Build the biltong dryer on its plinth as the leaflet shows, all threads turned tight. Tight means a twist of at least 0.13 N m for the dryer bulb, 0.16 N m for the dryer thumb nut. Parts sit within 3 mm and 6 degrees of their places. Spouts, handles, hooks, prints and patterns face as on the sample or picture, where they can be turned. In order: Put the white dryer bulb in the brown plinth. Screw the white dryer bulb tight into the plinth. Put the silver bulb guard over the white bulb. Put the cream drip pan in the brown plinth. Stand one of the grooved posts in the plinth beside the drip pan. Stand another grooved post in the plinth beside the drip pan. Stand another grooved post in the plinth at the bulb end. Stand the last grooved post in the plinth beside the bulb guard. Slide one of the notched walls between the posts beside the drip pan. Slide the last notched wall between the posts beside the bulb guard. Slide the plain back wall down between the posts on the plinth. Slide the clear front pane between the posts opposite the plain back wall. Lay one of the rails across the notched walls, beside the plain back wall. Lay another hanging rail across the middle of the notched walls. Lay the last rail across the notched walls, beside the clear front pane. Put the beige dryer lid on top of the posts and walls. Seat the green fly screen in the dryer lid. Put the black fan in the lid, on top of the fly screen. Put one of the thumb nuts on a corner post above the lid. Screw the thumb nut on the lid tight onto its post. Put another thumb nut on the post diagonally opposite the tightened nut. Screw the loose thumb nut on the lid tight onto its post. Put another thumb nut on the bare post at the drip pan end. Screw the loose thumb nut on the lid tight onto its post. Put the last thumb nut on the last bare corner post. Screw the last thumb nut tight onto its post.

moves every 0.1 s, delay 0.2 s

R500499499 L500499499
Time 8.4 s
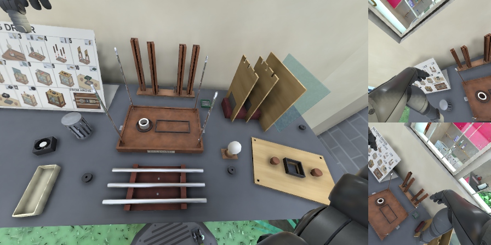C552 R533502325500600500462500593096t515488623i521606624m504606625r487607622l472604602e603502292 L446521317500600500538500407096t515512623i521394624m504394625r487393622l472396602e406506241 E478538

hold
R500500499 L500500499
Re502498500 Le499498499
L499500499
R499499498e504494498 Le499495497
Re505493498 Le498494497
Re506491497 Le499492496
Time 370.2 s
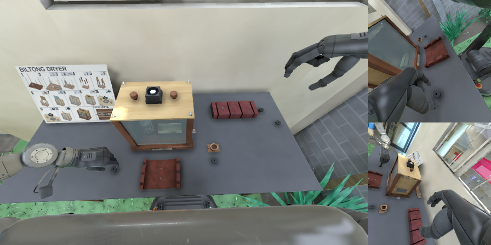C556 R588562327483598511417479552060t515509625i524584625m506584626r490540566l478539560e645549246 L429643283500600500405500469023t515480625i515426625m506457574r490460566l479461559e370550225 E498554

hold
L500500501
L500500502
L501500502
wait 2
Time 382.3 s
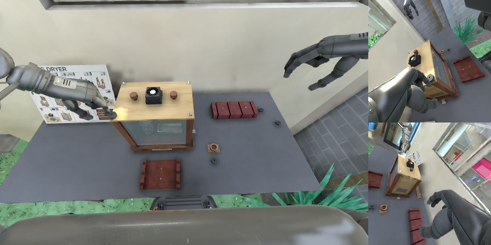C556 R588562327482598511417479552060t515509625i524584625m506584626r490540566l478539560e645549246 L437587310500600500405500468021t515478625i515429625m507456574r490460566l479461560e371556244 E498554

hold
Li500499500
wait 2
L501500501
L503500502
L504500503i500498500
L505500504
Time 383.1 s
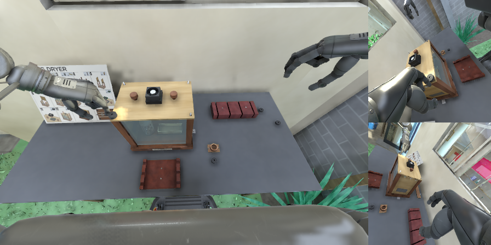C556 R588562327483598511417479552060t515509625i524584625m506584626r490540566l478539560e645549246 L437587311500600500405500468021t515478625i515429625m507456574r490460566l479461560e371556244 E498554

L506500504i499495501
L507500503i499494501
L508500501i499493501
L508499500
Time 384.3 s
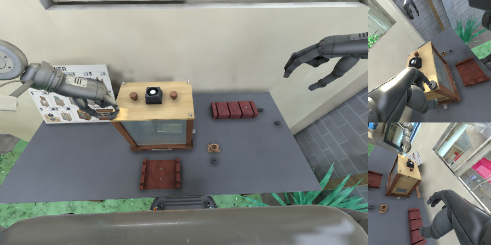C556 R588562327482598511417479552060t515509625i524584625m506584626r490540566l478539560e645549246 L443587312500600500405500468024t515478625i514422625m507456574r490460566l479461560e373557249 E498554

L502500494i501506500
L500499493i501507500
L499499493i501507500
L498500493i501508499
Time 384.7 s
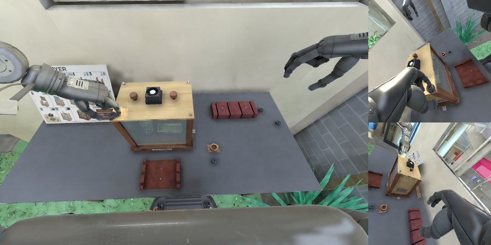C556 R588562327482598511417479552060t515509625i524584625m506584626r490540566l478539560e645549246 L445587310500600500405500468024t515479625i515423626m507456574r490460566l479461560e372557248 E498554

L496500494i500509499
L495500494
L495500495i500509499
L494500496i500509499
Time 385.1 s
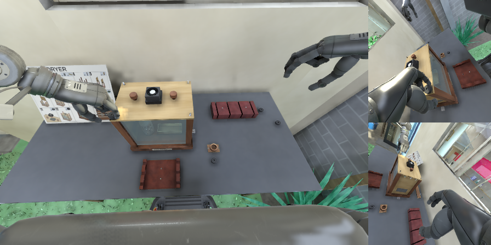C556 R588562327482598511417479552060t515509625i524584625m506584626r490540566l478539560e645549246 L445587307500600500405500468023t515479625i516424626m507456574r490460566l479461560e371556246 E498554

L493500498i500508498
L492499498
L493499499
L494500501i500501500
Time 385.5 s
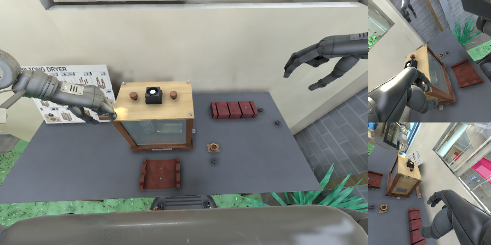C556 R588562327482598511417479552060t515509625i524584625m506584626r490540566l478539560e645549246 L443587305500600500405500469020t515479625i516430625m507456574r490460566l479461560e371555243 E498554

L494500502i499498501
L494500501i499495501
L494499501i499495501
L494499503i500495501
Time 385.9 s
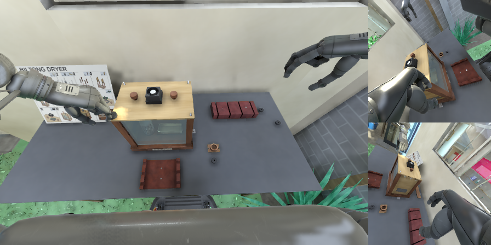C556 R588562327482598511417479552060t515509625i524584625m506584626r490540566l478539560e645549246 L441587305500600500405500469019t515478625i516433625m507456574r490460566l479461560e371555241 E498554

L495500505
L497500506
L497500506i499497500
L497500507
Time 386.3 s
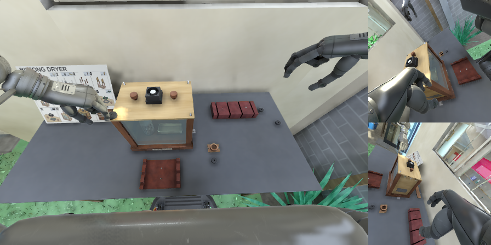C556 R588562327482598511417479552060t515509625i524584625m506584626r490540566l478539560e645549246 L438587306500600500405500469021t515478625i516429626m507456574r490460566l479461560e371554240 E498554

L499500507
L501500507i498496500
L501500507
L502500507i498494500
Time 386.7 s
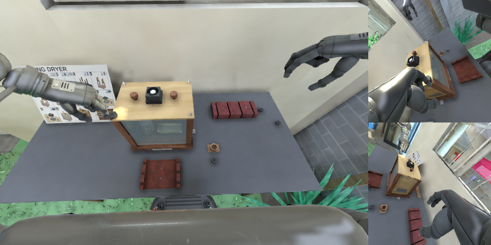C556 R588562327483598511417479552060t515509625i524584625m506584626r490540566l478539560e645549246 L437587308500600500405500469021t515478625i516430625m507456574r490460566l479461560e371555242 E498554

L503500507
L505500506
L506500505i499493501
L506500504
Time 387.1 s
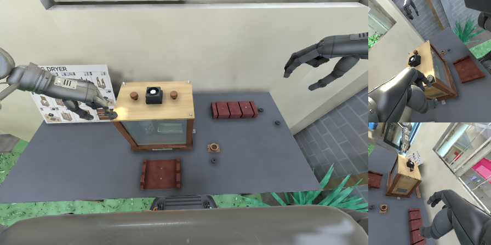C556 R588562327483598511417479552060t515509625i524584625m506584626r490540566l478539560e645549246 L438587311500600500405500468020t515478625i515430625m507456574r490460566l479461560e372556244 E498554

L506500502
L507500501i500494500
L508500500
L508500500i501496500
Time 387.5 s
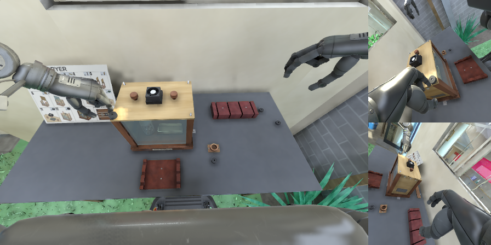C556 R588562327483598511417479552060t515509625i524584625m506584626r490540566l478539560e645549246 L439587312500600500405500468022t515478625i514427626m507456574r490460566l479461560e372557247 E498554

L507499498
L506499497
L506499496i501500500
L506500495i501502500
